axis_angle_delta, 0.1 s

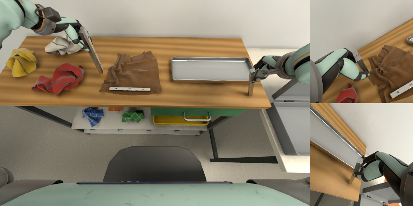R 409 -353 971, 0 -12 -99, 96 -28 3, 5, tips 15 28 105, 20 50 105, 4 41 102. L 507 229 1022, -6 -34 -94, -100 0 7, 13, tips 13 -22 104, 13 -57 105, 5 -38 53. Base. Head 0 55. Camera 146 0 1313, 43 0 -90, 0 -100 0

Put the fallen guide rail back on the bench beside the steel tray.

right position: 0.0 2.2 -1.4; rotation: -1.00 0.02 -0.01 3.0; gripper: 0.0; thumb: 0.4 1.7 -0.6; index: -0.3 -1.6 -0.7; middle: 0.0 0.0 0.0
left position: 0.0 0.0 0.2; rotation: -0.94 -0.12 -0.31 0.1; gripper: 0.0; thumb: 0.5 -3.4 -1.5; index: 0.6 3.3 -1.6; middle: 0.0 0.0 0.0
base: 0.0 0.0 0.0
head: -0.2 0.0
